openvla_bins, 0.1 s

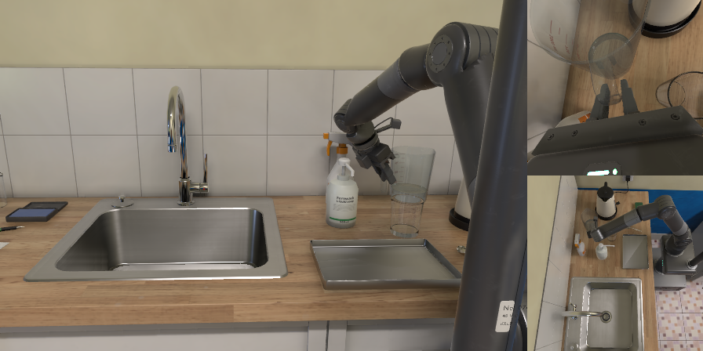R 348 6 1182, 55 71 44, 39 25 -89, 22. Camera 434, 1 -96 -27

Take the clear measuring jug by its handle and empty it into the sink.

126 123 126 128 128 128 2
